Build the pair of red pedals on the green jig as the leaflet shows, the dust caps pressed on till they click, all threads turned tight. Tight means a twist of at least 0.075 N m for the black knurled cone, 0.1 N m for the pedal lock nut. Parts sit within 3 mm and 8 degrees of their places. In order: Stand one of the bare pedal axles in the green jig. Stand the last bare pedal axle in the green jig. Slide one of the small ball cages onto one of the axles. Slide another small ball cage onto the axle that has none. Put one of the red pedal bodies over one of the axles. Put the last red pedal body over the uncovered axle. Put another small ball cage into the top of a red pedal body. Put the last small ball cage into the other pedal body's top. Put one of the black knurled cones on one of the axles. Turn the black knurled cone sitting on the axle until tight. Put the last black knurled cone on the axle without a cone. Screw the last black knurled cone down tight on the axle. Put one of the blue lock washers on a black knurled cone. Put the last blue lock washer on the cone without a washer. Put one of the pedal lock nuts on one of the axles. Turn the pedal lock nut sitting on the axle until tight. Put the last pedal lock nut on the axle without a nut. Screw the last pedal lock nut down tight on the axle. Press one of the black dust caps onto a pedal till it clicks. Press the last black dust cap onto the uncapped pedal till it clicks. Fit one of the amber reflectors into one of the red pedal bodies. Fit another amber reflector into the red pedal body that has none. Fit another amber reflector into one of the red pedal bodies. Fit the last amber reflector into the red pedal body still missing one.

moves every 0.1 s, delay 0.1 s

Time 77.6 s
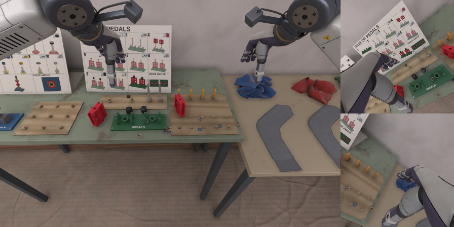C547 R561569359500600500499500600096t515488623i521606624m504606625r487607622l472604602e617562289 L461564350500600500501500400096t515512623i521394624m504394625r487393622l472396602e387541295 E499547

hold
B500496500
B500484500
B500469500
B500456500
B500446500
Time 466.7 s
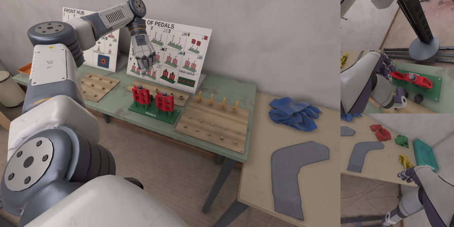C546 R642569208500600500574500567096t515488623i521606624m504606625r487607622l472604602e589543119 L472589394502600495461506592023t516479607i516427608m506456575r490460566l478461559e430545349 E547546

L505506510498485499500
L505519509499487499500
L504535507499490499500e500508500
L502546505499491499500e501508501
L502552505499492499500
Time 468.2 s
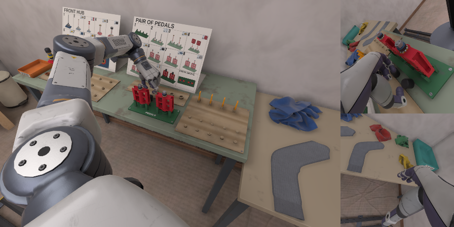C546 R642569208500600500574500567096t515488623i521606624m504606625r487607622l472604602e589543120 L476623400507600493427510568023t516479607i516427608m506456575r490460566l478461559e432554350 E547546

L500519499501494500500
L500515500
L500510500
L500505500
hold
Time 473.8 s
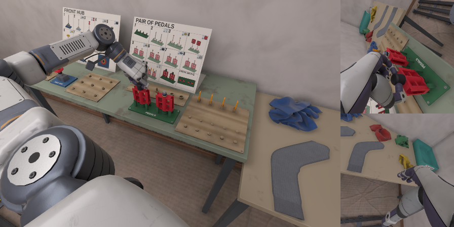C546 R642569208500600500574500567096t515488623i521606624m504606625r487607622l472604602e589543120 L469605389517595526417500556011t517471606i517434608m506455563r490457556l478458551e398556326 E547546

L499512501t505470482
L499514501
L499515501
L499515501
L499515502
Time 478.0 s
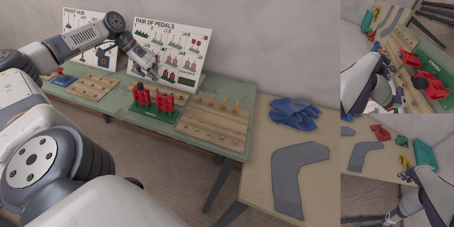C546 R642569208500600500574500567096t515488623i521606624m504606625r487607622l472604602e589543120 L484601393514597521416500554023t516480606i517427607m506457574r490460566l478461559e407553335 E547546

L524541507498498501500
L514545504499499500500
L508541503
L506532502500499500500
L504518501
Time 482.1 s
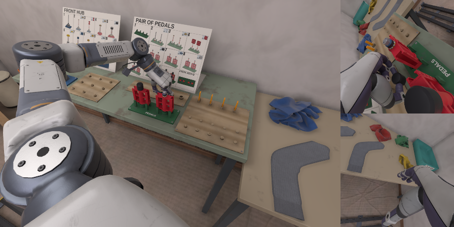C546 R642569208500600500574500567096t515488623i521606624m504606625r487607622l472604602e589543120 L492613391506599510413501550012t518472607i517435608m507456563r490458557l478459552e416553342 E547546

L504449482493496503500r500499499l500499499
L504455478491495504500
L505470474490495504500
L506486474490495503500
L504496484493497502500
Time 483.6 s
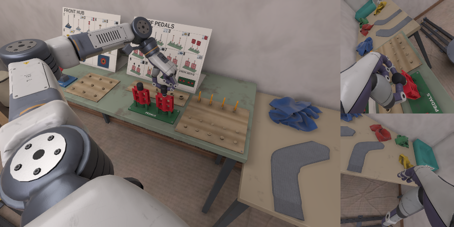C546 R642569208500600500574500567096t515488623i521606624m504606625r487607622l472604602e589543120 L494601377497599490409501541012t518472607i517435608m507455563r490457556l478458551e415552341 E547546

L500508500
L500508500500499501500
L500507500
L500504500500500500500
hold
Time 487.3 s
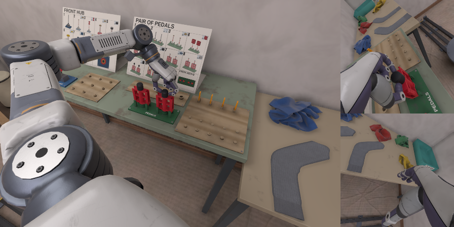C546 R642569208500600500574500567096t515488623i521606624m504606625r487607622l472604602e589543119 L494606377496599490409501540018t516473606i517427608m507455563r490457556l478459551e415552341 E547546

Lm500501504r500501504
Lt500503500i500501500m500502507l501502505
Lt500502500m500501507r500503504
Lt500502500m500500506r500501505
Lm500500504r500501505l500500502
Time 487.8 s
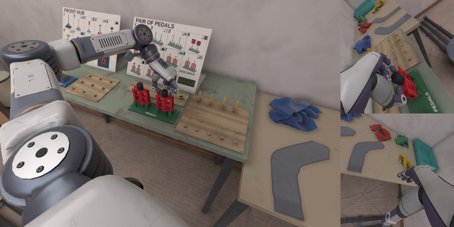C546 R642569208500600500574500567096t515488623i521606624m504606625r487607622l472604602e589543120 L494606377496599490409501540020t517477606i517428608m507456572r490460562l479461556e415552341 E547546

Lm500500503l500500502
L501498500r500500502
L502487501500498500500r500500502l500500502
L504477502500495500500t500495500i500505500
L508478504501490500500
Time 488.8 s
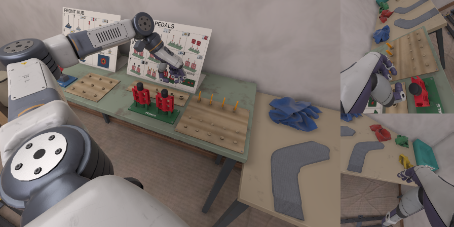C546 R642569208500600500574500567096t515488623i521606624m504606625r487607622l472604602e589543119 L502595381501600492400501506009t517470606i518436607m507457574r490460565l479461559e414552340 E547546

L516503508502481499500r500500501l500500501
L516506508502481499500i499495502
L516508507501481499500
L516509508501481500500
L517510508502481500500
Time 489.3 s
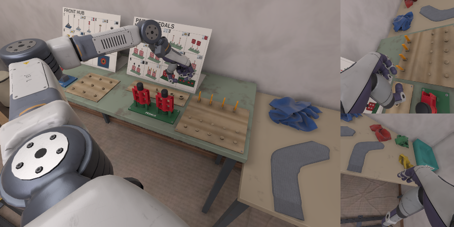C546 R642569208500600500574500567096t515488623i521606624m504606625r487607622l472604602e589543120 L511598386504600495404502471012t517472606i517433608m507457574r490460566l479461560e416552341 E547546

L517511508502481500500
L516511508501481500500
Re500500501 L516511508501481500500e512496508
L516510508502481500500
L517509508502481500500
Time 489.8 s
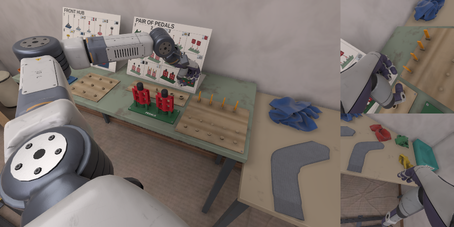C546 R642569208500600500574500567096t515488623i521606624m504606625r487607622l472604602e589543120 L521604391505600500422504438012t517472606i517433608m507457574r490460566l479461560e422551345 E547546

L517510507501480500500
L516510508501480500500
L516510508502480501500
L516510508502481501500
L517510508501481500500
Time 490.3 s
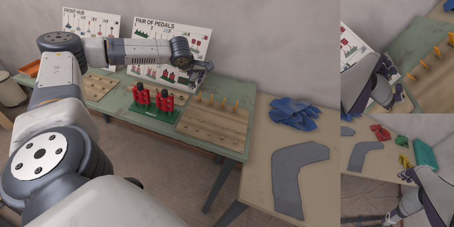C546 R642569208500600500574500567096t515488623i521606624m504606625r487607622l472604602e589543120 L529609394503600503445505416012t517472606i517433608m507457574r490460566l479461560e433551351 E547546

L516509508501482500500
L510506504501489500500
hold
hold
L499499500
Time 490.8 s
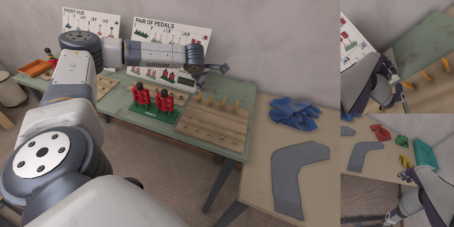C546 R642569208500600500574500567096t515488623i521606624m504606625r487607622l472604602e589543120 L533612397503600505460506408012t517472606i517433608m507457574r490460566l479461560e441551353 E547546

L500501500
L500509500500500501500
L500518500
L500521500
L499519500500499500500
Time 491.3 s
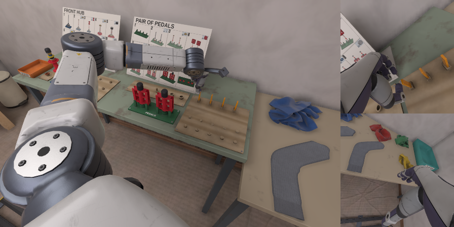C546 R642569208500600500574500567096t515488623i521606624m504606625r487607622l472604602e589543120 L533618397502600505460505408012t517472606i517433608m507457574r490460566l479461560e442553354 E547546

L499515500
L500510500e503499501
L500505500
hold
hold
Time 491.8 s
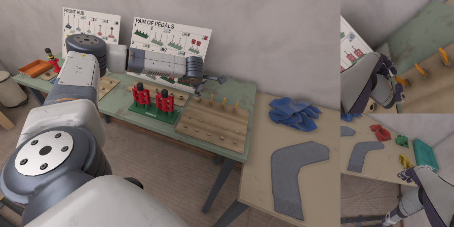C546 R642569208500600500574500567096t515488623i521606624m504606625r487607622l472604602e589543120 L533622397502600505461505408012t517472606i517433608m507457574r490460566l479461560e443554354 E547546

Lt500495500i500505500
hold
Li500505500
Li500505500
Li500505500
Lt500499500i501505500
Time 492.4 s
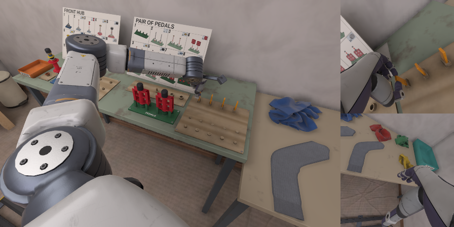C546 R642569208500600500574500567096t515488623i521606624m504606625r487607622l472604602e589543119 L533622397502600505461505408004t517467606i518440608m507457574r490460566l479461560e443554354 E547546

Lt500501499i500501499
Lt501498498i501502498m500500498r500500498l500500498
Lm500500497r500500497l501500497
Lt500497499i500503499m500500497
Li500503499m500500497r500500497l501500497
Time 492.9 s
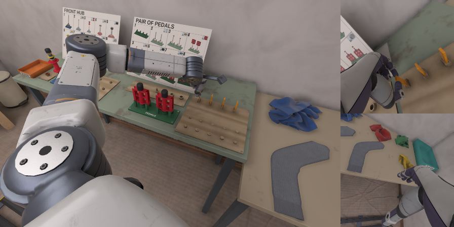C546 R642569208500600500574500567096t515488623i521606624m504606625r487607622l472604602e589543119 L533622397502600505461505408003t518467605i519441607m507456572r490460564l479461558e443554354 E547546

Lm500500497r500500497
Lm500500497r500500497
L500499500m500500497r500499498l500499498
L500494500
L500488500
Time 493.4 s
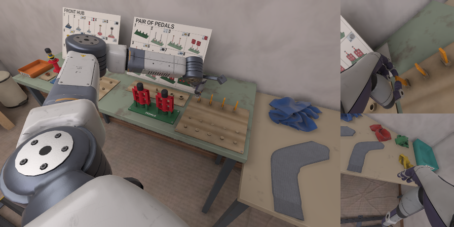C546 R642569208500600500574500567096t515488623i521606624m504606625r487607622l472604602e589543119 L533621397502600505461505408003t518466606i518441608m507456567r490459560l479460554e443554354 E547546

L497485499m500499499r499499499l500499499
L491483497
L481477494
L472471490
L467469488499500500500
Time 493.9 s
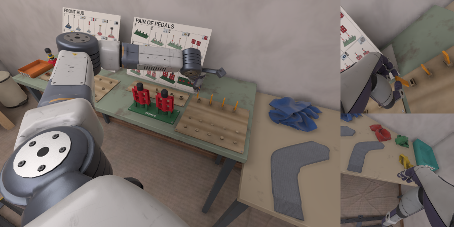C546 R642569208500600500574500567096t515488623i521606624m504606625r487607622l472604602e589543119 L527612395502600505461506408003t518466606i518441608m507456566r490459559l478459553e433551351 E547546

L465467487499499500500
L464466487
L464467487
L464467488
L464467488500499499500
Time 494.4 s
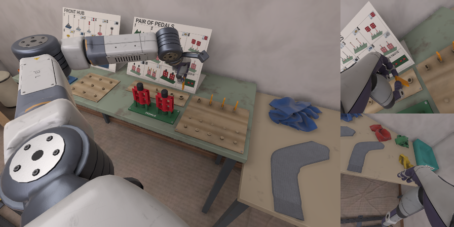C546 R642569208500600500574500567096t515488623i521606624m504606625r487607622l472604602e589543119 L506593387502600505462505408003t518466606i518441608m507455566r490459559l478459553e415551341 E547546

L462473487
L460482486
L462497486e473513471
L468512488499499500500e476513473
L481522494e483509480
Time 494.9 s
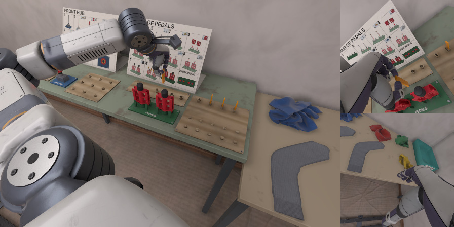C546 R642569208500600500574500567096t515488623i521606624m504606625r487607622l472604602e590543120 L489586381503600505463506407003t518466606i518441608m507455566r490459559l478459553e400556327 E547546

L493525498
L500516500
L501507500
hold
hold
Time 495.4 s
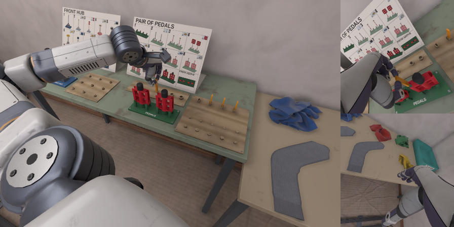C546 R642569208500600500574500567096t515488623i521606624m504606625r487607622l472604602e589543119 L485594380503600504464505407003t518466606i518441608m507455566r490459559l478459553e397557324 E547546

L500504500500502500500
L501508501
L501508501
L501506500
L501504500500501500500
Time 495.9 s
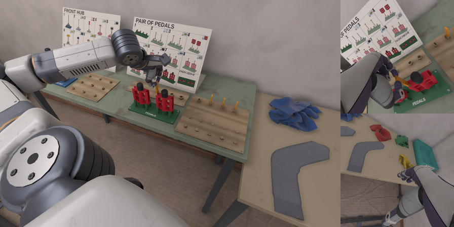C546 R642569208500600500574500567096t515488623i521606624m504606625r487607622l472604602e589543119 L485597380503600504462505408003t518466606i518441608m507455566r490459559l478459553e397557324 E547546

L500504500
hold
hold
hold
L500506500
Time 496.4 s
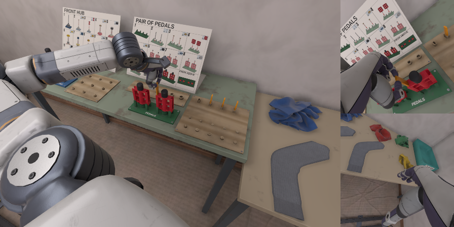C546 R642569208500600500574500567096t515488623i521606624m504606625r487607622l472604602e589543119 L486598380503600504461505408003t518466606i518441608m507455566r490459559l478459553e397557324 E547546

L500513499
L500518500
L500519500
L500518500
L500514500
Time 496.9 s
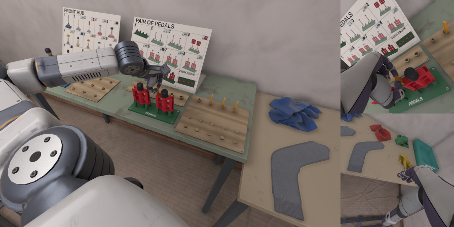C546 R642569208500600500574500567096t515488623i521606624m504606625r487607622l472604602e589543119 L485605380503600504461505408003t518466606i518441608m507455566r490459559l478459553e397556323 E547546

L500507500
L500502500
hold
hold
Lt500499500i500502499
Lt501500500i500501500
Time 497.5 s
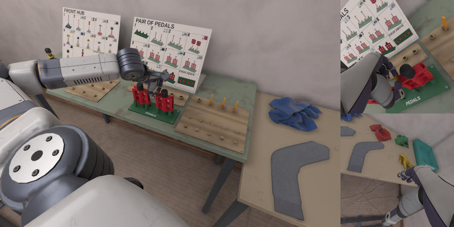C546 R642569208500600500574500567096t515488623i521606624m504606625r487607622l472604602e589543120 L486608380503600504461505408003t518467606i518441608m507455566r490459559l478459553e397556324 E547546

Lt500502500i500498500
Lt500505501i500496500
Lt499505501i499495499
Lt499503500i499496500m500500501r500500501l500500501
Lt500500499m500501504r500501503
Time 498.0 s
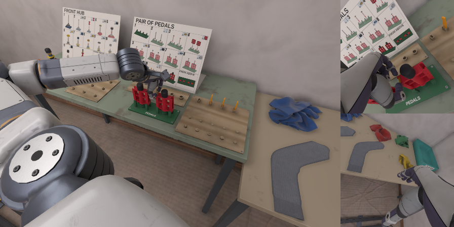C546 R642569208500600500574500567096t515488623i521606624m504606625r487607622l472604602e589543120 L485608380503600504461505408011t517472607i518436608m507455566r490459560l478459553e397556323 E547546

Li500499500m500501505r500501505l500500503
Lm500500505r500501505l501502503
Lm500500504r500500502l501502503
Lr500500502l501501503
Ll500500502
Ll500500502
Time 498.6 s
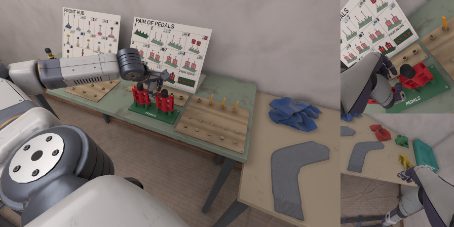C546 R642569208500600500574500567096t515488623i521606624m504606625r487607622l472604602e589543120 L485608380503600504461505408010t517471606i518435608m507456574r490460566l479461559e397556323 E547546

L500493500
L500480500
L501473500t500502500i500498500e500504500
L502474500
L512483502
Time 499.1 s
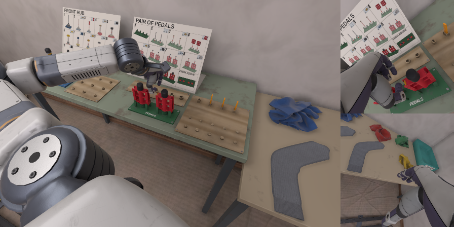C546 R642569208500600500574500567096t515488623i521606624m504606625r487607622l472604602e589543120 L486599380504600504461505408012t517472606i518434608m507456574r490460566l478461560e397557324 E547546

L528493506
L543500509500501500500
L551506510
L553511509500501501500
L551514509
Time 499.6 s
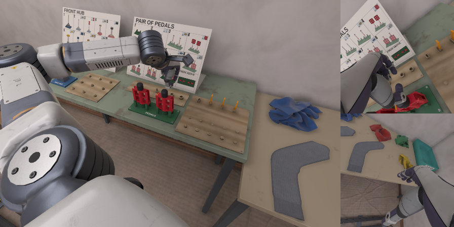C546 R642569208500600500574500567096t515488623i521606624m504606625r487607622l472604602e589543119 L507599384503600504460505408013t518473606i518433608m507456574r490460566l478461560e414552340 E547546

L551517509501501500500
L551517510501502500500
L550517510e548495521
L550517510500501500500e549497518
L545514508501501500500e547500514
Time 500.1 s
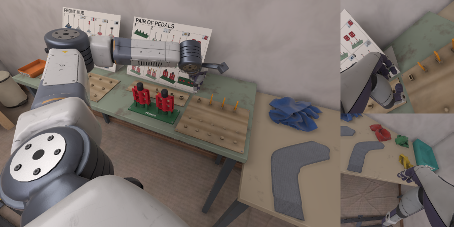C546 R642569208500600500574500567096t515488623i521606624m504606625r487607622l472604602e589543120 L537609390502600504458504410013t518473606i518433608m507456574r490460566l478461560e440549353 E547546

Re500500500 L538513506e539501509
L524508504
L510503502
L502500501
hold
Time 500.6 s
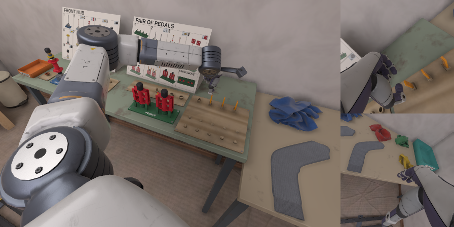C546 R642569208500600500574500567096t515488623i521606624m504606625r487607622l472604602e589543120 L545612391502600505457505410013t518473606i518433608m507456574r490460566l478461560e452549356 E547546

hold
L500509500
L501518500
L500522500
L500519500
